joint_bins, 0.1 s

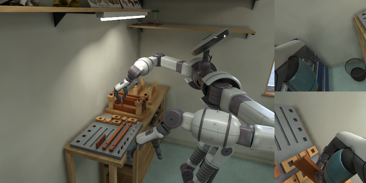R joints 107 61 -93 125 55 -80 55, 630 -245 243, -3 -24 -97, 99 14 -7, 6, tips 21 44 152, 29 70 154, 6 70 154. L joints 105 104 -89 131 72 -58 32, 478 496 266, 0 0 -100, -100 0 0, 119, tips 22 14 152, 30 -130 154, 6 -130 154. Torso joints 529. Base. Camera 547 1305 920, -3 -93 -37, -100 2 2

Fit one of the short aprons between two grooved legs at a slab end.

129 141 128 131 133 137 108 0 128 128 128 128 128 128 128 128 128 128 128 128 128 128 128 128 255 128 128 128 128 128 128 128 128 128 128 128 128 128
